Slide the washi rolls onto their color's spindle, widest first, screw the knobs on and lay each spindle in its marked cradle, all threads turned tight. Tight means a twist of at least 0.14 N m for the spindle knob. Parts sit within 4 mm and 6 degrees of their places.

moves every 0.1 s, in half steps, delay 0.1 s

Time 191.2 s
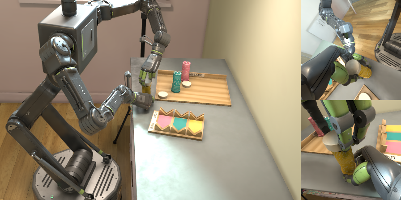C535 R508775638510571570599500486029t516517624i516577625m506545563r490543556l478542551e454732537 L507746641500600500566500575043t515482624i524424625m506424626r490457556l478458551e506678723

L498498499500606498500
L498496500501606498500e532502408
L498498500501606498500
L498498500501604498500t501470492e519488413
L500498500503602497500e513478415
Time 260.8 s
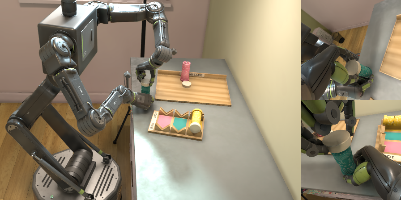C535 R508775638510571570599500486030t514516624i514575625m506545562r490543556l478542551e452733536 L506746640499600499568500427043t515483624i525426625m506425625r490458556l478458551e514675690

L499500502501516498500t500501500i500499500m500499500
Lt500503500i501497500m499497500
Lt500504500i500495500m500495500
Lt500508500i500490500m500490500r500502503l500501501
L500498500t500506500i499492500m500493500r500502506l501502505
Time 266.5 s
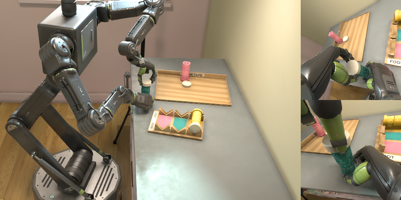C535 R508775637510571570599500486030t514516624i514575625m506545562r490543556l478542551e452733536 L507746639500600500410500456043t515483625i524426625m506424625r490460561l479461555e513665688

L498498500500610500500i498515497r500499497l500499498e481470593
L498498500500608500500
L498498500500608500500e463476605
L498498500500610498500r499499499l500499499e457472596
L498498500498606499500
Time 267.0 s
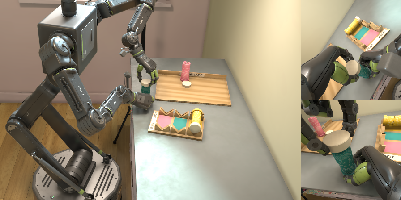C535 R508775638510571570599500486030t514516624i514575625m506545562r490543556l478542551e452733536 L506746639500600501416499554043t515483625i524426625m506424625r491459558l479460552e507657712

L498498500498580500500
L500498500498550500500r500499499l500499499
L500498498500538500500
L500498498500536500500e495474487
L498498499500536500500t501469492r500499499e496484491
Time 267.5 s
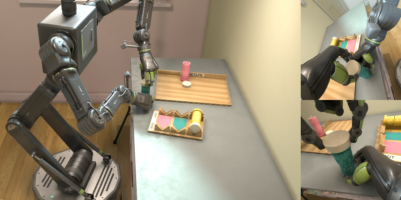C535 R508775638510571570599500486030t514516624i514575625m506545562r490543556l478542551e452733536 L506746640500600500462500593043t515483625i524426625m506425625r490458556l478458551e500649721

L498498500500534500500e498496499
L500498500500530500500e500502500
L500500500500526500500e502504501
L500498498500524500500e503508503
L500498498500524498500
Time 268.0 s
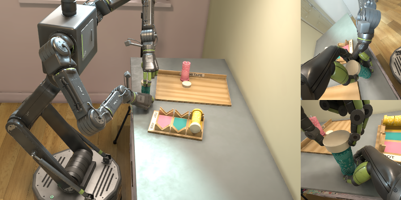C535 R508775638510571570599500486030t514516624i514575625m506545562r490543556l478542551e452733536 L506746640499600500491500600043t515483625i524426625m506425625r490457556l478458551e500648720

L498498499500524498500e503542532
L496498501500524500500
L498498500498524500500
L498498500498524500500
L498498500500524500500
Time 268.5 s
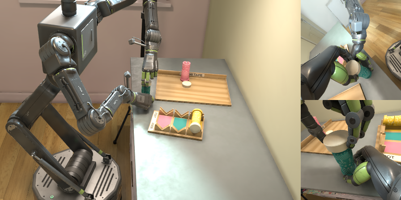C535 R508775638510571570599500485030t514516624i514575625m506545562r490543556l478542551e452733536 L506746640500600500511500599043t515483625i524426625m506425625r490457556l478458551e500658727

L498498500500540498500
L498498500500566498500
L498498500500586500500
L498498499500598500500e536538442
L498500499500606500500
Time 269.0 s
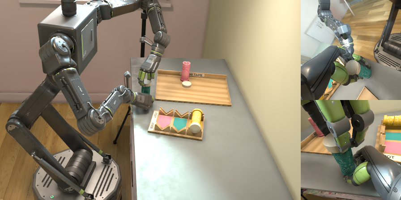C535 R508775638510571570599500485030t514516624i514575625m506545562r490543556l478542551e452733536 L506747640500600500562500578043t515483625i524426625m506424625r490457556l478458551e504671726

L498500499500610498500e537512411
L498500500500612498500
L498500500501612498500e525502406
L498500500501610498500
L500500502501610498500e512490411
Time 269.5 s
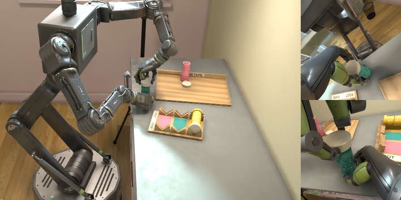C535 R508775638510571570599500486030t514515624i514575625m506545562r490543556l478542551e452733536 L506746640499600499597500477043t515483625i524426625m506425625r490457556l478458551e513675699

L500500502503606497500
L500500500503590497500
L500500500501568498500t500478495i498511498m501511497e500490457
L500500502501538498500t500493499i499503499m500503499
Lt500501500i500499500m500499500
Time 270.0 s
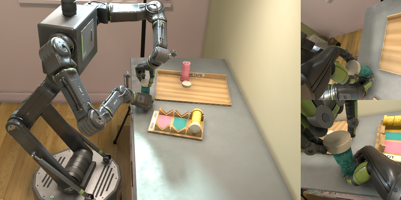C535 R508775638510571570599500486030t514516624i514575625m506545562r490543556l478542551e452733536 L506746640499600500560501420043t515484625i524426625m506424625r490457556l478458551e514673687

L498500500500502498500t500503500i500497500m499497500
Lt500505500i500495500m500495500r500500501
Lt500509500i500489500m500490500r500501502l500500503
Lt500506500i500491500m500494500r500502506l501502505
Lt500502500i500495500r500501504l501503506
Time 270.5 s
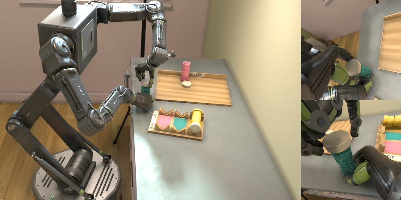C535 R508775638510571570599500486030t514516624i514575625m506545562r490543556l478542551e452733536 L506747640500600500558500419062t515492625i524415625m506415625r490459558l478458553e514673686

Li499500500l500501503
Li500501500m501500500r500502503l500500502
L499498502500494500500i500501500r500502503l500500502
L499498502500472500500r500501503
L498498500500446500500r500500502
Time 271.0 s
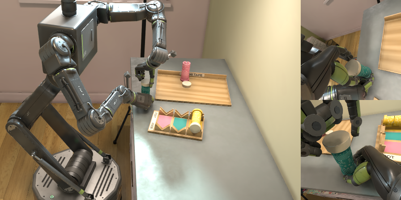C535 R508775638510571570599500486030t514516624i514575625m506545562r490543556l478542551e452733536 L506747640500600500566500425062t515492625i524415625m507415625r490461564l478460558e514673687

L498498500500422500500l500500501e499510541
L499498502498406500500r500499502
L499498502498400500500e492502572
L496498501498400500500l501501501
L498498500500398500500e482496580
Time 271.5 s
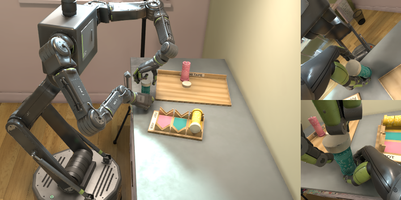C535 R508775638510571570599500486030t514515624i514575625m506545562r490543556l478542551e452733536 L506747640500600500600500490062t515492625i524415625m507415625r490460566l478460559e513675699

L496498501500400500500
L498498500498398500500
L498498500498398500500e465484580
L498498500500400500500
L498496499498404500500e467462551
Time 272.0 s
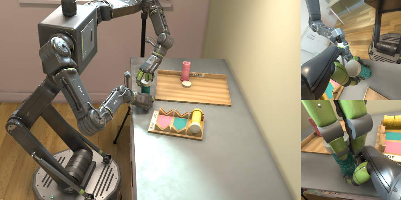C535 R508775638510571570599500486030t514515624i514575625m506545562r490543556l478542551e452733536 L506747640500600501565500576062t515492625i524415625m507415625r490460566l479461560e506673722

L497496497498420500500
L499498496498436500500
L499500496500444500500e492432483
L500498498500450500500
L498496499500460500500
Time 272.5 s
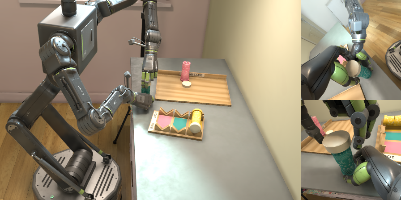C535 R508775638510571570599500486030t514515624i514575625m506545562r490543556l478542551e452733536 L506747640500600500504500600062t515492625i524415625m507415625r490460566l479461560e501660727

L496498499500470502500
L496498499500472502500
L500498500500470500500e499566548
L502498501500470498500
L500498502500472498500e498560533
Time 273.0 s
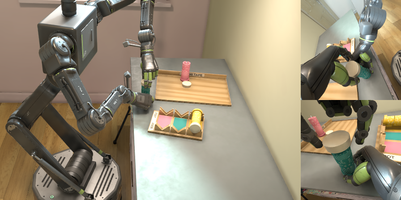C535 R508775638510571570599500486030t514515624i514575625m506545562r490543556l478542551e452733536 L506747639499600500475499597062t515492625i524415625m507415625r490460566l479461560e500657727

L498498500500462500500e499572529
L500500500500434500500e506590515
L502498501500416500500
L502496500498422499500
L500496498500440498500
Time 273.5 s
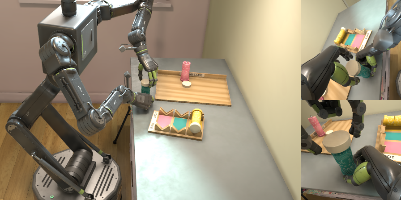C535 R508775638510571570599500486030t514516624i514575625m506545562r490543556l478542551e452733536 L507746640500600499424500565062t515492625i524415625m507415625r490460566l479461560e502678729

L498498499500468500500
L498498499500490500500
hold
hold
L499500502502500500500t500492500i500508500m500508500
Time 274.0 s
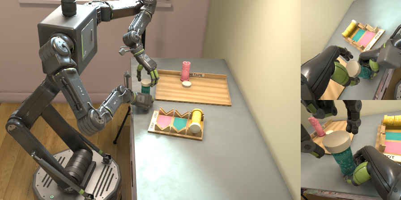C535 R508775638510571570599500486030t514516624i514575625m506545562r490543556l478542551e452733536 L506746639500600499415500553062t515492625i524415625m507415625r490460566l479461560e505679726

L499500502t500489500i500512500m500512500
L499500502t500489500i500512500m500512500
Lt500500499i500505500m500505500
Lt501495499i499502500m499502499l500500499
Lt501482497i499506499m499507498r500500497l500500498
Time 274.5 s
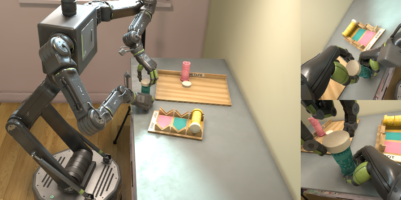C535 R508775638510571570599500486030t514515624i514575625m506545562r490543556l478542551e452733536 L507746640500600500415500553047t515486625i524425626m507424626r490460566l479461560e505679726

Lt502471494i499512497m499512496l501500497
L498498500500504500500t502470493i499514497m500514496r500500497
L498498500500526500500t502469492i498516496m500517495r500500497l501500497
L498498500502552500500r500500497e478476536
L496498501502570500500r500500497l500500498
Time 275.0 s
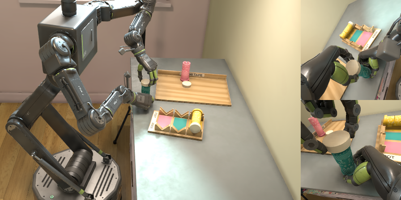C535 R508775638510571570599500486030t514516624i514575625m506545562r490543556l478542551e452733536 L507747640500600500423500564043t515483624i524426625m506425625r490460562l480461556e503679728

L494498499500580502500r500500497l500500498e477454526
L496498499500574502500
L498498499500560500500r500499497l500499498e496448493
L496498499500552500500
L498498500500548500500e504466481
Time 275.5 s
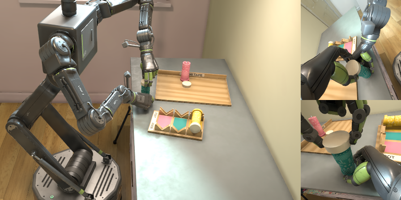C535 R508775638510571570599500486030t514515624i514575625m506545562r490543556l478542551e452733536 L506747640500600501477499597043t515483624i524426625m506425625r491460558l479460553e499667733

L500498500500548500500r499499499l500499499e505504495
L498498500500552500500e504544509
L496498501500556500500
L496498501500558500500m500515496r500499499l500499499
L498498500502570500500
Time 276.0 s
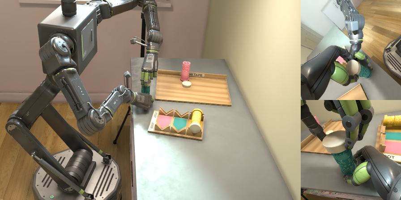C535 R508775638510571570599500486030t514515624i514575625m506545562r490543556l478542551e452733536 L506747640500600500524500597043t515483624i524426625m506425625r490458557l478459552e500670732

L498498500502588500500
L498498499500600500500e538526434
L498498500500602500500
L498498500502604500500e534508418
L498498500502606500500
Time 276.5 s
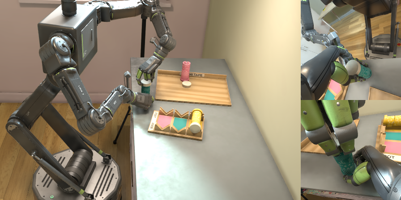C535 R508775638510571570599500486030t514515624i514575625m506545562r490543556l478542551e452733536 L506747640500600500589500545043t515483624i524426625m506425625r490458556l478458551e508678719

L498500500502604500500e524496410
L499500502501604498500
L499500502501596498500
L499500502502580500500e507496443
Rt500531492 L500500502502554500500t498469492r500499500
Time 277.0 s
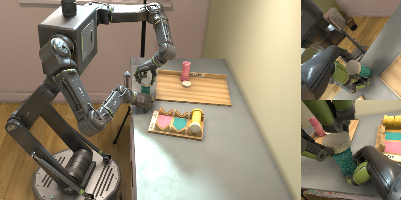C535 R508775638510571570599500485030t515515624i514575625m506545562r490543556l478542551e452734536 L506747640499600500590500456043t518484624i523426625m506426625r490458556l478458551e514679697

L500500502501524498500
Lt495469492
hold
L499498502500502500500t494469492
hold
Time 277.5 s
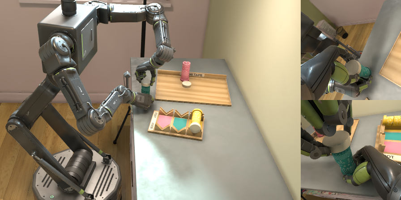C535 R508775638511571570599500485030t515515624i514575625m506545562r490543556l478542551e452733537 L506747640500600501582500442043t518484625i523426625m506426625r490457556l478458551e514678692

hold
L498500500500538500500e500490475
L498500500500570500500t495469491
Rt497532492i505471492 L498498500500554500500
Lt491469491
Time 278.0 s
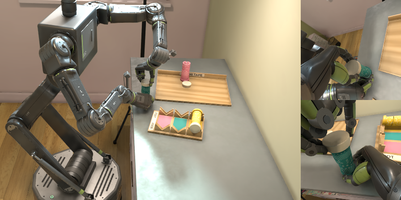C535 R508775637512571570599499484030t517515625i514574625m506545562r490543556l478542551e452734537 L506747640500600500561501421043t519484624i523426625m505426625r490457556l478458551e514676688

hold
hold
Rt498517497i503485497 Lt494484497i500508499m501507498
Rt501500500i500499500 Lt501500500i500500501m500501500
Rt500498500i500502500 Lt500502500i500498500m500498500
Rt500496500i500504500 Lt499504500i500496500m500496500
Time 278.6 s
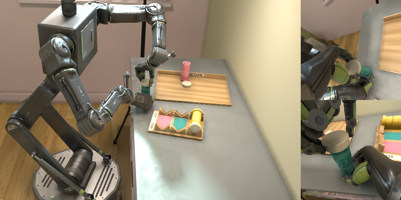C535 R508775637511571570599500484031t517514625i514574625m506545562r490543556l478542551e452734536 L506747640499600500558501419044t520484624i523424626m505425625r490457556l478458551e514676688

Rt499492499i500511500m500499503r500499502l500499501 Lt497509500i500490500m500489500r500501502l500501501
Rt498492499i500513500m500499507r500500504l500498504 Lt496511500i500486500m501486500r500500504l501503503
Rt498496500i500514500m500498507r500499504l500499503 Lt497507500i501491500m501491500r500501504l501502505
Rt499500500i501510500m500499507r500497504l501498503 Lt498502500i501498500r500503504
Ri500506500m500500505r500498504l501498503 Lt499499500r500502504l500500502
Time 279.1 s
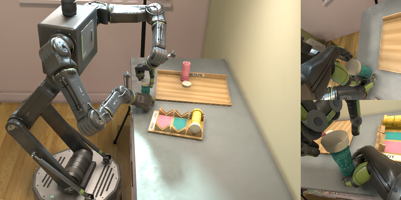C535 R508775638510571570599500485045t516505624i515587625m506543568r490542560l478540554e452733536 L506747640500600500557500418069t516496625i523411626m506412625r490458560l479461554e514676687

Rt499502500i500499500m500501504r500498504l501499503 Lr500502504l500500502
Ri500495500r500500502 Lt499499500r500500502
Rt499505501i500495501r500500503l500501502 Lr500500502l500500502
Rt500514500i501487501m500500498r500501500l500501500 Ll500500502
Rt499500500i500498500m500500501r500500502l500500502 Lr500500502
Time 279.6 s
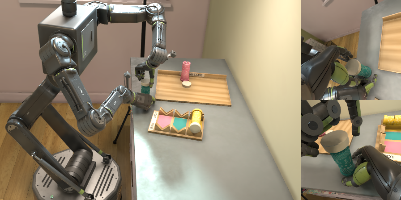C535 R508775638510571570599500486044t516507624i515588625m506544574r490540564l478539558e452733536 L506747640500600500557500418068t515494625i524412626m506411625r490460564l479461557e514676687

R499490494m500500501 L498498500500486500500l501500502
R496474482t498492500r500500501 L500498500500464500500
R490456465t500496500 L500500502500438498500
R485442446500498500500t500499500e489448443 L499500502500416498500e497506548
R478440431500494500500e477434429 L499498502500404500500
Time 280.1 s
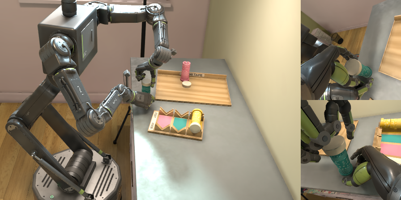C535 R507770633510571570599500485043t514507625i515586625m506544574r490540566l478539560e451730532 L506747640500600500577500436068t515494625i524412626m506411625r490460566l479461560e514678691

R468446423500492500500e459430423 L498496500498400500500
R458460419500488500500e443428423 L498498500498400500500
R452474417500486500500e430424428 L498498500498400500500
R449482415500484500500 L498498500498400500500
R447486416500484500500 L496498501500402500500e469492579
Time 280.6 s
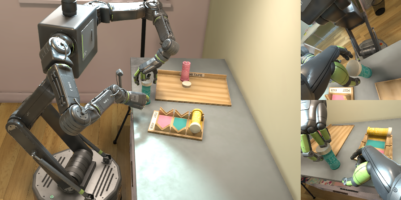C535 R496758610504571570600500495043t515507625i515586625m506544574r490540566l478539560e434707509 L507747640500600500595500532068t515494625i524412626m506411625r490460566l479461560e509678715

R448490420500484500500 L496498501500412500500
R451490421500484500500 L498496500498428499500
R459490431502486500500 L498494499498450500500
R472492451502490500500 L500488500501474504500
R480496468500494500500 L502482500502492508500
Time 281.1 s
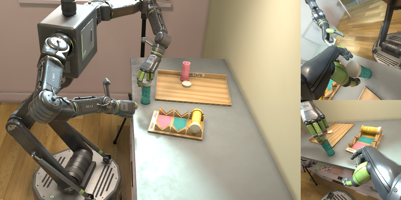C535 R484755591494571570600500508043t515507625i515586625m506544574r490540566l478539560e418690502 L506746640500600500557500582068t515494625i524412626m506411625r490460566l479461560e504676727

R487498480 L502486500506496515500e506494488
R494498491 L502500500508492525500e511504479
L504512501509490531500
L504518501510490533500
L504518501512488534500
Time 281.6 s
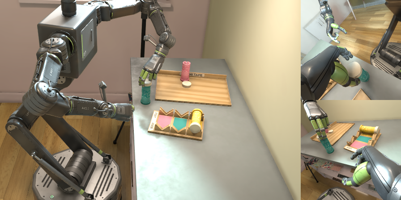C535 R481754585493571570599500511043t515507625i515586625m506544574r490540566l478539560e416682501 L507746640479598506548505588068t515494625i524412626m506411625r490460566l479461560e506679723

L504516499512488534500
L504516499510488533500
L504518501510488533500
L504518501512490532500
L504518501512490532500e504548474
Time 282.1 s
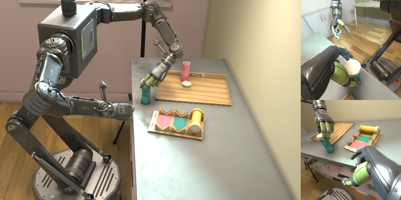C535 R481755585492571570599500511043t515507625i515586625m506544574r490540566l478539560e416682501 L507750640451586511536508593068t515494625i524412626m506411625r490460566l479461560e509686717

L504518501512488532500e501556477
L503520503512488534500e497560478
L502518501510488535500e493562477
L502520501510488533500e492562475
L503520503512490532500e488560474
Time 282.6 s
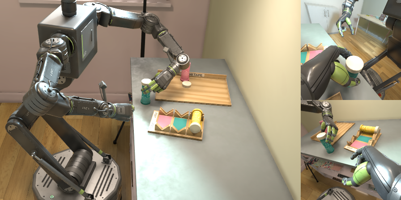C535 R481755585492571570599500511043t515507625i515586625m506544574r490540566l478539560e416682501 L507755640425565513523507597068t515494625i524412626m506411625r490460566l479461560e508700711

L503520503512490532500e489554472
L502520501510488533500e487550470
L502520501510488533500e488544468
L501518504509490531500
L500512502507494523500
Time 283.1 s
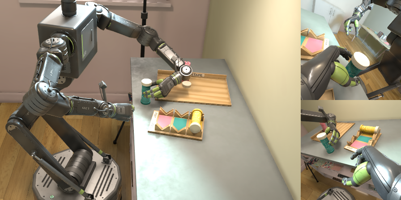C535 R481754585492571570599500511043t515507625i515586625m506544574r490540566l478539560e416682501 L508760640408537509511503599068t515494625i524412626m506411625r490460566l479461560e505714703

L498506500505496513500
hold
hold
hold
hold
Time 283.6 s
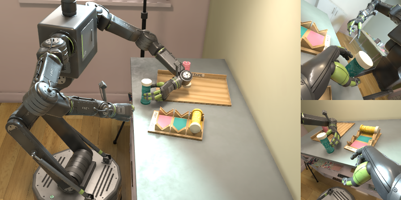C535 R481755585492571570599500511043t515507625i515586625m506544574r490540566l478539560e416682501 L508761639404526507507500600068t515494625i524412626m506411625r490460566l479461560e504718700

hold
R499500504
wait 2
L499498502
hold
L499498504t500495500i500504500m500506500
L502500508t500489500i500510500m500512500
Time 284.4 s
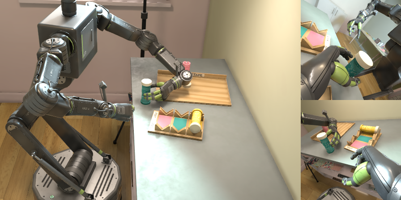C535 R481755586492571570599500511043t515507625i515586625m506544574r490540566l478539560e416683501 L508761640404526507507500600068t515494625i524412626m506411625r490460566l479461560e504718700

L504502509t500489500i500510500m500512500
L502500508t500490500i500511500m500512500
Lt500490500i500511500m500506500
Li500507500m500506500
Lt500500499i500502499m500502499
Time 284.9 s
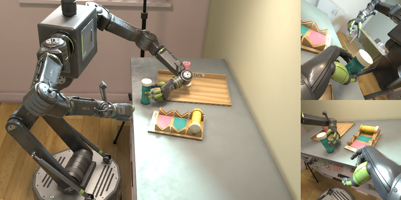C535 R481755586492571570599500511043t515507625i515586625m506544574r490540566l478539560e416683501 L508762641404526507507500600040t515481625i524426626m506427626r490460566l479461560e504718700

Lt501493498i499505498m500505498r500499498l500500498
Lt501486497i499507498m500507497r500500497l500500497
Lt501483497i499508499m500507498
Lt501482497i499509499m500508498r500500497l501500497
Lm499509498r500500497
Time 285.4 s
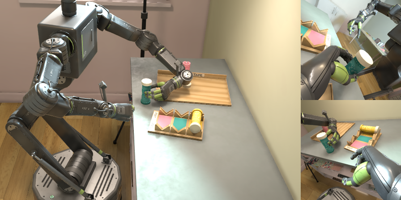C535 R481755586492571570599500511043t515507625i515586625m506544574r490540566l478539560e416683501 L508762641404526507507500600037t515480624i524428625m506429625r491460564l479461557e504718700

Ll501499498
Lr500500497l500500498
hold
L499496502i499509498r499500497l500500498
L499478502
L500460500501498498500
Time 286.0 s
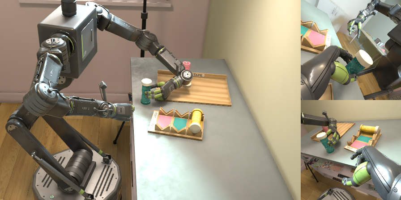C535 R481755586492571570599500511043t515507625i515586625m506544574r490540566l478539560e416683501 L508761641404526507507500600036t515480624i524429626m506429625r490460559l479460553e504717701

L506452490506492490500t502483496r500499499l500499499
L514458482512484483500e503474538
L521472477515480478500
L521484475515478476500r500499499l500499499
L520490473517478476500
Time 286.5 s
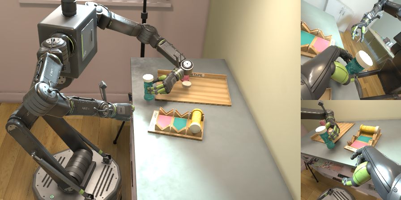C535 R481755586492571570599500511043t515507625i515586625m506544574r490540566l478539560e416683501 L512753637407536501497491600036t515480624i524429626m506429625r490459557l479459552e505711709

L521492475517480476500
L519492475517480476500r500499499
L518492473517478476500
L518492473516478474500
L518492473517480476500
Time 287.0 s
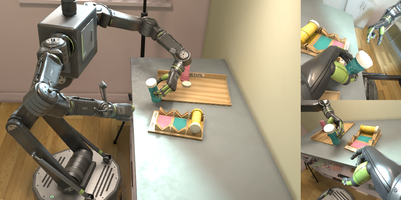C535 R481755586492571570599500511043t515507625i515586625m506544574r490540566l478539560e416683501 L519752628420560490472478593036t515480624i524429626m506429625r490458556l478459551e506702715

L518490473517480476500
L518492473517478476500
L518492473517478476500e512456491
L518492471517480476500e516450480
L518492471517480476500
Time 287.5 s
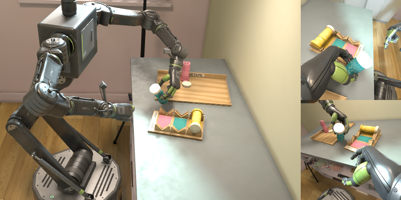C535 R481755586492571570599500511043t515507625i515586625m506544574r490540566l478539560e416683501 L525751620439578488449473582036t515480624i524429626m506429625r490458556l478459551e510691712

L518492471517480476500
L518492471516478474500
L518494471517478476500
L518494471517480476500
L518492471517480476500
